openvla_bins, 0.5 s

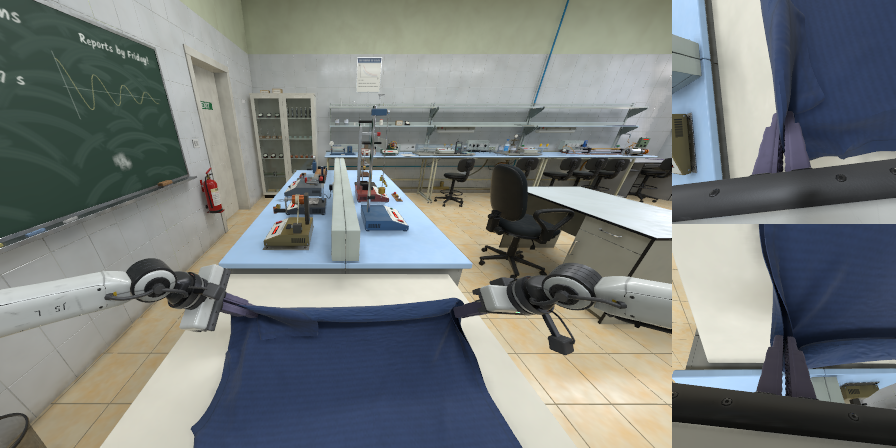R 328 231 585, -24 50 83, -97 -13 -20, 5. L -220 229 587, 39 51 76, 0 83 -56, 4. Base. Head 0 24. Camera 1397, 0 -91 -41

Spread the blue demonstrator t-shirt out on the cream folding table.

128 128 177 138 134 123 6 128 129 177 145 126 129 0 128 128 128 128 128
